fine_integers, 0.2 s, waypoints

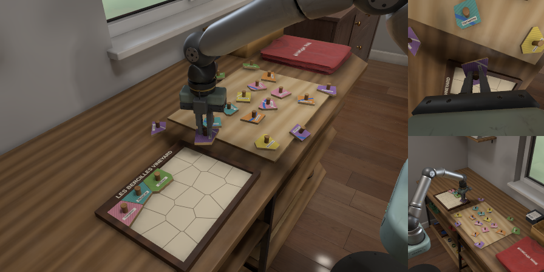R 595 205 82, 0 -1 -100, -91 -42 1, 14. Camera 175 723 555, 51 -62 -60, -79 -61 -4
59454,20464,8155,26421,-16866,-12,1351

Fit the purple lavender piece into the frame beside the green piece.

60757,25829,8036,24252,-19949,55,0
